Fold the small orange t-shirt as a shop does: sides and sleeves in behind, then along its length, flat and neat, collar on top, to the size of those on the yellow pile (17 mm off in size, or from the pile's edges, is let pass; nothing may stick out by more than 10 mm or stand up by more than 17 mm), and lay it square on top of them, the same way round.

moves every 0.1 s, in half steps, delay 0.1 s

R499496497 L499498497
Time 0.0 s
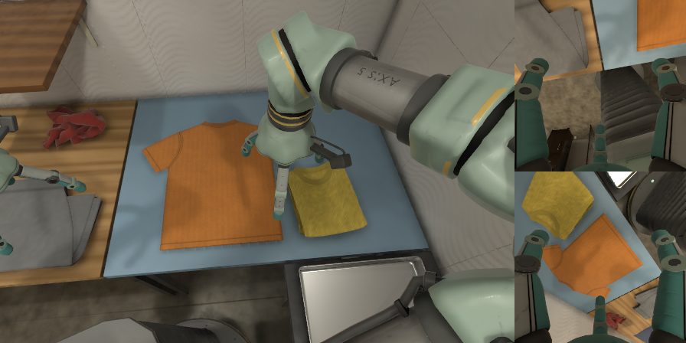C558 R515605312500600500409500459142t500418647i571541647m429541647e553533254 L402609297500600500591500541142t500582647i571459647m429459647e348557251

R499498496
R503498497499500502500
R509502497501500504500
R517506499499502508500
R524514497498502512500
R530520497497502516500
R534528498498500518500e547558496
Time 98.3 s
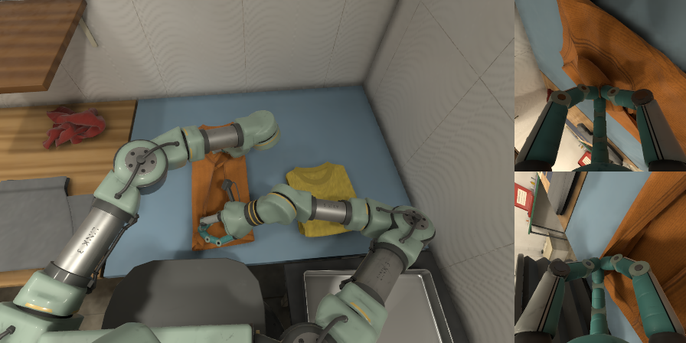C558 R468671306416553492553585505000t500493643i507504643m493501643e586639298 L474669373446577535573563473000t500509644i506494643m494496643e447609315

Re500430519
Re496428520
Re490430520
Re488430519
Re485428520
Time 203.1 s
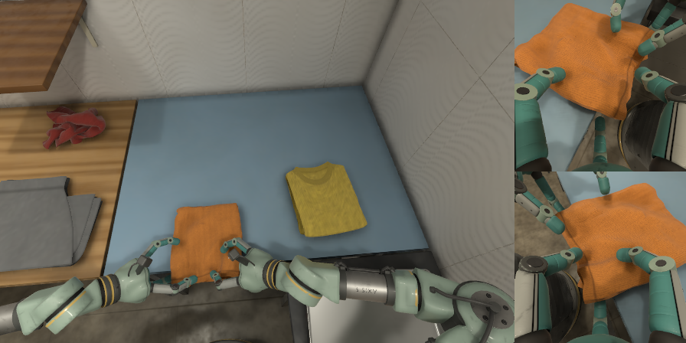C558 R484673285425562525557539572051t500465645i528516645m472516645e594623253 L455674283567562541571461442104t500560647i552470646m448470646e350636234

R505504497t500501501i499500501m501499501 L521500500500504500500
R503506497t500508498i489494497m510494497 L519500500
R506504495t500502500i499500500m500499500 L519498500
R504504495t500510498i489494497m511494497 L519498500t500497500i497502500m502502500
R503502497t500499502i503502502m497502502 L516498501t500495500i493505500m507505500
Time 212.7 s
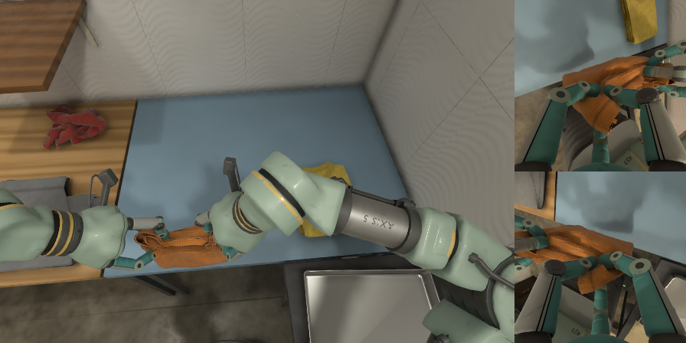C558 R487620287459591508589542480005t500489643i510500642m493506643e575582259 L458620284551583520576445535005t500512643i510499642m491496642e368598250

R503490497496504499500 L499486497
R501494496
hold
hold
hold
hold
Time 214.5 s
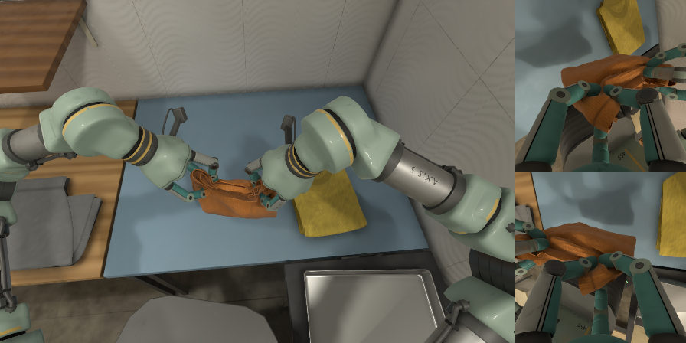C558 R508619311462591515581541457005t500489643i511500642m493506643e586582262 L480619314554584506582446520005t500512643i510499642m491496643e384597301

R501494492
hold
hold
hold
hold
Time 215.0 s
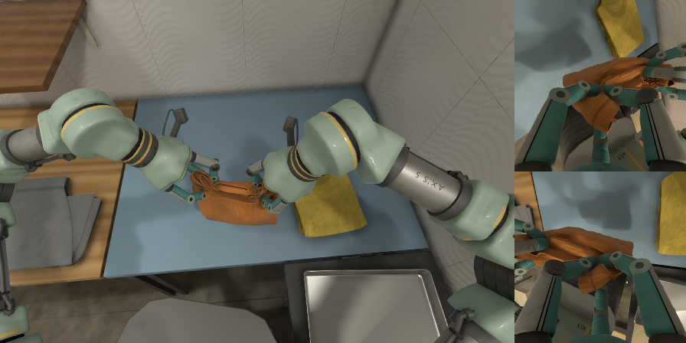C558 R507618309462591516581541457005t500489643i511500642m493506643e586582262 L479618313554584507582446520005t500512643i510499642m491496643e384597301

hold
hold
hold
L496496499
hold
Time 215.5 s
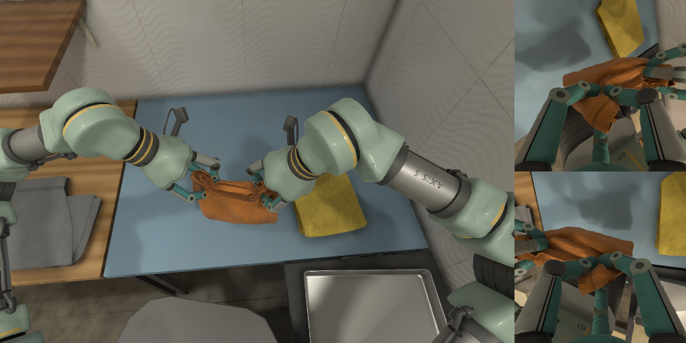C558 R507618309462591516581541457005t500489643i511500642m493506643e586582262 L479618313554584507582446520005t500512643i510499642m491496643e384597301

R499498497500500500500 L499498497
hold
hold
L499496497
hold
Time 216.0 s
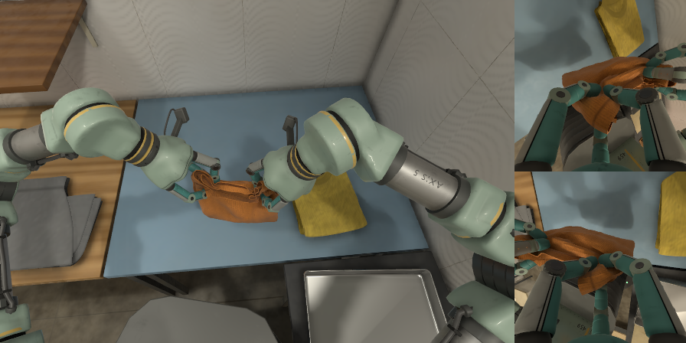C558 R507618309462591516581541457005t500489643i511500642m493506643e586582263 L480619313554584507582446520005t500512643i510499642m491496643e384597301

hold
hold
hold
hold
hold
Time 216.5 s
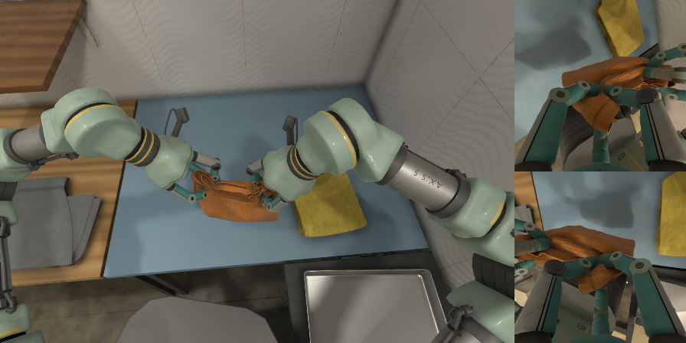C558 R507618309462591516581541457005t500489643i511500642m493506643e586582263 L480619313554584507582446520005t500512643i510499642m491496643e384597301

hold
hold
hold
hold
hold
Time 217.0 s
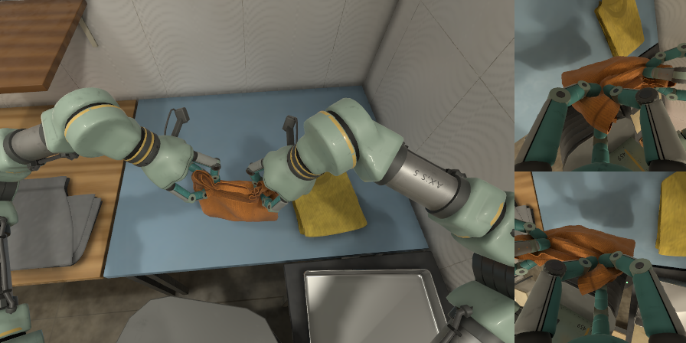C558 R507618309462591516581541457005t500489643i511500642m493506643e586582263 L480619313554584507582446520005t500512643i510499642m491496643e384597301

hold
hold
hold
hold
hold
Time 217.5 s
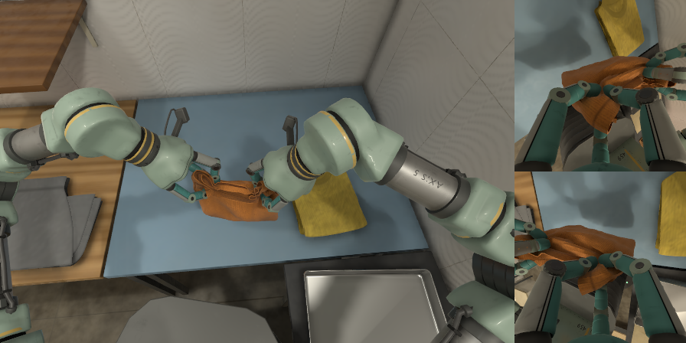C558 R507618309462591516581541457005t500489643i511500642m493506643e586582263 L480619313554584507582446520005t500512643i510499642m491496643e384597301

hold
hold
hold
hold
hold
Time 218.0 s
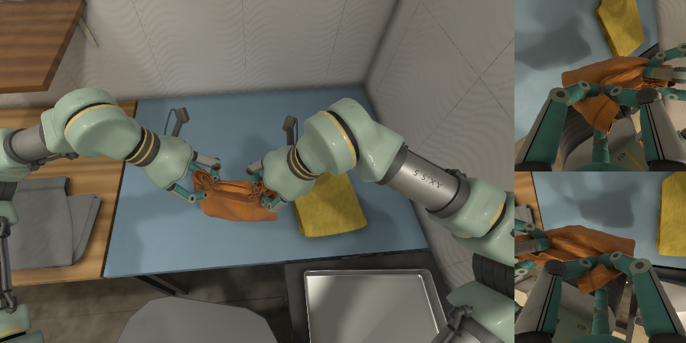C558 R507618309462591516581541457005t500489643i511500642m493506643e586582263 L480619313554584507582446520005t500512643i510499642m491496643e384597301

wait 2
Re497492497
Re495474488
Re493458477
Re488446471
Re485442468
Re482442469 Lt500479487
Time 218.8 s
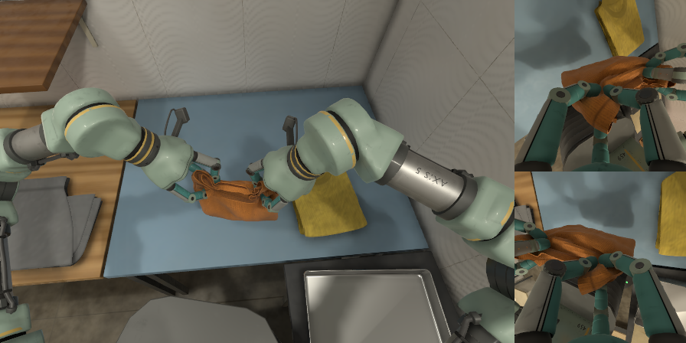C558 R507618309462591515581541457005t500489643i511500642m493506643e585574258 L480619313554584507582446520005t500512643i510499642m491496643e384597301

Re478442470
Re476442469
Re475450473
hold
hold
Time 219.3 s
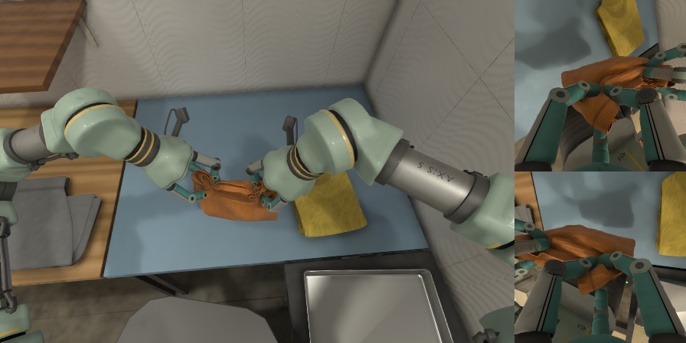C558 R507618309462591516581541457005t500489643i511500642m493506643e581564252 L480619313554584507582446520005t500512643i510499642m491496643e384597301

hold
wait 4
R508496494 L502496492
R516496490 L510496488500498500500
R525498489498498499500 L516496484501496498500
R528498486498496499500 L521496481500494500500
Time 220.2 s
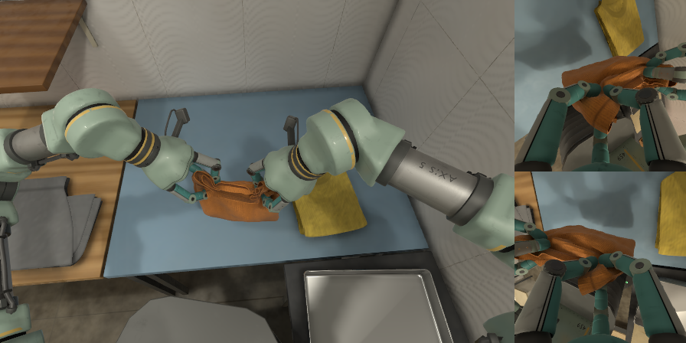C558 R508618309462591516581541457005t500489643i511500642m493506643e582564250 L481619312554584507582446520005t500512643i510499642m491496643e386597301

R530498486 L523496480500494500500
R530498486501496498500 L527496481500494500500
R532498485501496498500 L528496479498494499500
R535498484499494497500 L529496480498494499500
R536498484 L532496479498494499500
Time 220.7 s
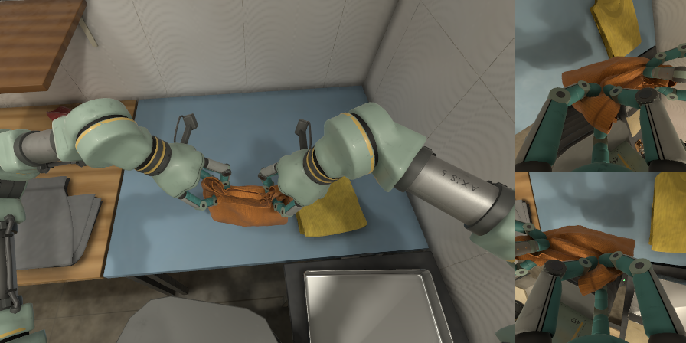C558 R514618307461591514582541460005t500489643i511500642m493506643e586566247 L486619309554584509581446524005t500512643i510499642m491496643e390596303

R538498485498494499500 L533496477500494500500
R540498485498494499500 L535498475498492499500
R540498485e518508483 L535498475498492499500
R540498485499494497500 L536498478498492499500
R542498486499494497500 L538498479498492499500
